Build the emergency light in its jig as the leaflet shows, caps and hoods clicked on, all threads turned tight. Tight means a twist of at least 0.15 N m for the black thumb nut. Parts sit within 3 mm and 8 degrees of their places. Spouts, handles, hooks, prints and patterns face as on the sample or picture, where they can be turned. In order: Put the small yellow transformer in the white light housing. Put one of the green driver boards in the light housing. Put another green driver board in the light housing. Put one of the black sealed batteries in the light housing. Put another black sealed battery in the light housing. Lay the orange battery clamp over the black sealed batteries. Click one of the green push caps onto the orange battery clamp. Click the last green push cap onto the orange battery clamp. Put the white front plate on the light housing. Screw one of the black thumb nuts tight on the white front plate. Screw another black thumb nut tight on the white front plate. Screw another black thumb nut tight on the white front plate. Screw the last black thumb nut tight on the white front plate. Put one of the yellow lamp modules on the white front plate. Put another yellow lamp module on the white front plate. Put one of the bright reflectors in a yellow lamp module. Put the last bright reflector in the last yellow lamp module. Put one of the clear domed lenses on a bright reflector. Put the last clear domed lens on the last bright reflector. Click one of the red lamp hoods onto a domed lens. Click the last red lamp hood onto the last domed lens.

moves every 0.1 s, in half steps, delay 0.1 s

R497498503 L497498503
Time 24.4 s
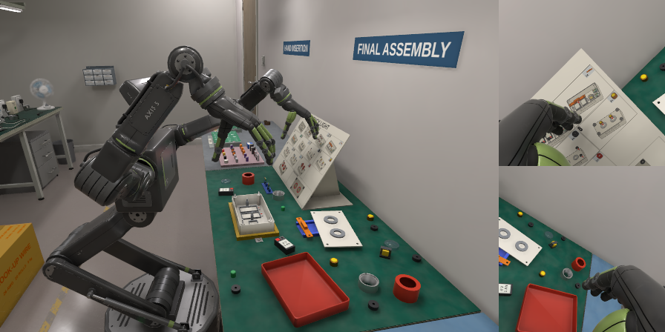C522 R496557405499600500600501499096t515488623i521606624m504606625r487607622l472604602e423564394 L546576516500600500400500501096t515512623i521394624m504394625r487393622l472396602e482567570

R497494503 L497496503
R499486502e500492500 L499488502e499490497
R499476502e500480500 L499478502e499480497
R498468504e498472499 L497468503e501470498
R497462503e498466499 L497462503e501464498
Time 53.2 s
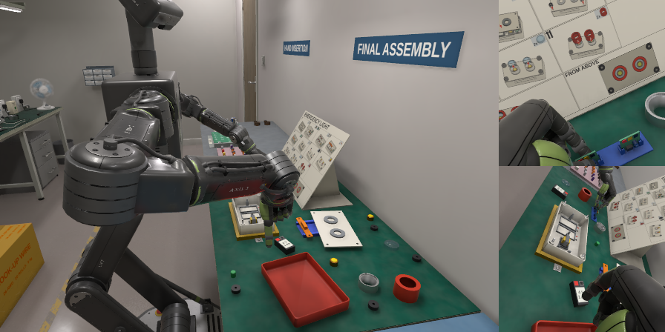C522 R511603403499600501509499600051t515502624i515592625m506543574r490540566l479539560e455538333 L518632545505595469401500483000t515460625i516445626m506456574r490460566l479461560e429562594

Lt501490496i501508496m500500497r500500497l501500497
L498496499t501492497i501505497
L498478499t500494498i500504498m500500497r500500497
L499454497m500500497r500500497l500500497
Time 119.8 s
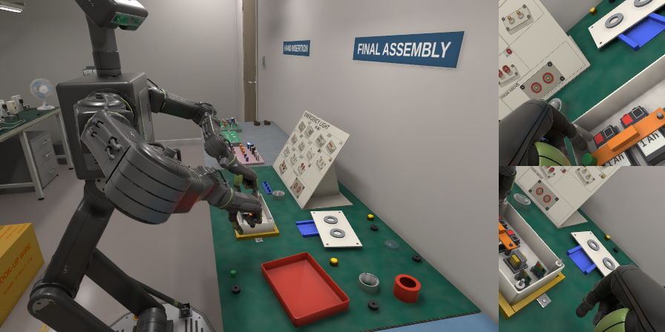C522 R494620424506599510585489551013t515526624i515566625m506543574r490540566l479539560e458542336 L498626498501600500402501483012t515471624i515433625m507456572r491460563l478460555e451565568

R462540422487502510500e428500469 L492462514492518483500m500500502
R472536440488502508500e446504479 L487466520491522481500i500501500r500500502l500500502
R482530455491502505500e472500490 L485466524490522478500
R492518477 L484466528489522476500l500500502
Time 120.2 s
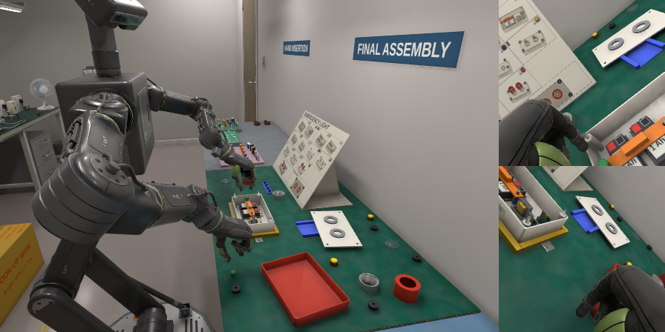C522 R488628408500600502586499551013t515526624i515566625m506543574r490540566l479539560e447542331 L496618501513599493401513495011t515471624i515434625m507457574r490460566l478460558e441560578

L482470527491524476500
R497498501499500502500 L482472527492522477500
L482474527494520478500l501501501
L484484521495516481500
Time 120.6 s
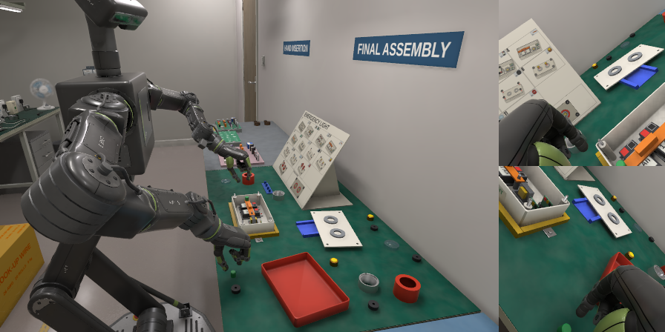C522 R487630406499600501586500550013t515526624i515566625m506543574r490540566l479539560e446542331 L494611506528595484405530510011t515471624i515435625m507457574r490460566l478460559e425556587

L488494517496512485500
L494498508
hold
hold
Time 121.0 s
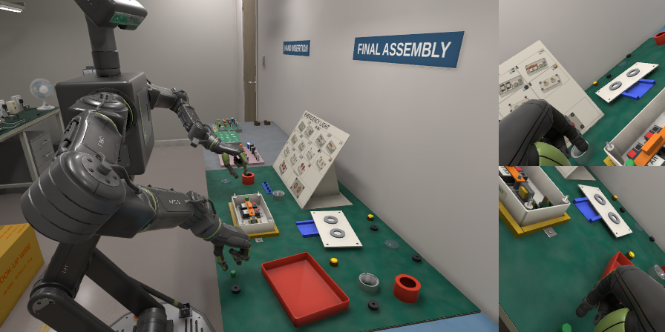C522 R487630406499600501586500550013t515526624i515566625m506543574r490540566l479539560e446542331 L492610509535591480409538516011t515471624i515435625m507457574r490460566l479461560e419555589

R499514502 L498500499500500500500
R499528502
R499532502
R499524502
